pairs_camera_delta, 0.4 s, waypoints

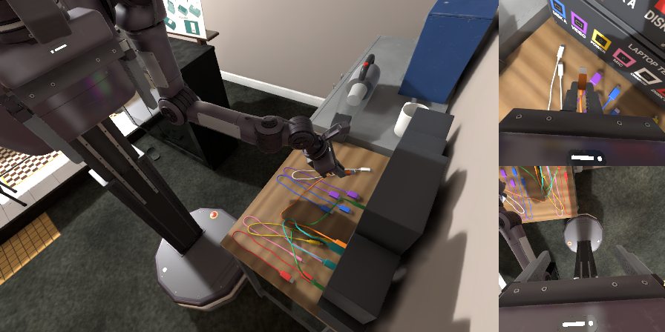R -184 -56 318, 15 62 77, -61 67 -42, 110. L 271 15 700, 70 47 54, -3 78 -63, 13. Base. Camera 676, -16 -62 -77

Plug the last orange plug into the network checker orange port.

R: position x=+0 y=+0 z=+0 | L: position x=-142 y=+13 z=-82 rotation rx=+2.3 ry=+11.2 rz=+10.7 grip=-6 | base forward=+0 left=+0 turn_left=+0.0
